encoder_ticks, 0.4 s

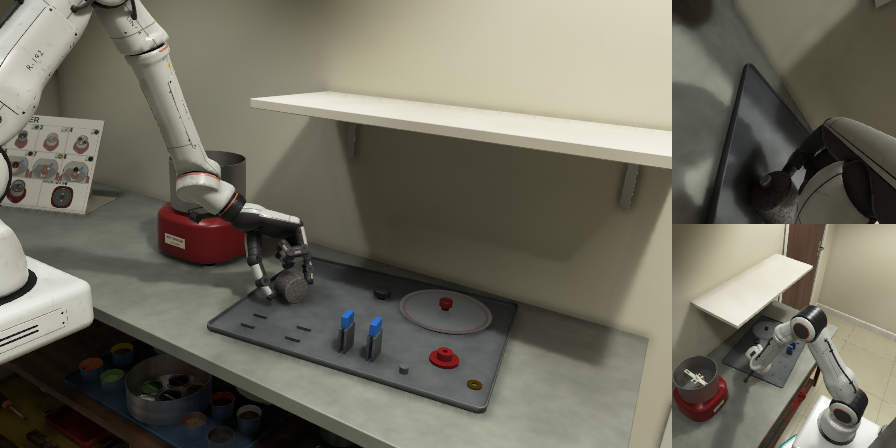R joints 4 34 123 -125 43 101, 599 -178 843, -9 -50 -86, 95 -31 8, 50, tips 21 17 177, 22 116 178, 9 62 106, -14 57 94, -31 56 84. Torso joints 569. Base. Camera -279 -826 1355, 81 49 -32, 54 -84 5
2088,2436,3444,630,2537,3194,50,21,17,177,22,116,178,9,62,106,-14,57,94,-31,56,84,569,0,0,2048

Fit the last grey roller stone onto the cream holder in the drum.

2086,2436,3444,630,2541,3193,47,21,21,177,22,111,178,8,62,105,-14,57,94,-30,56,84,569,0,0,2048
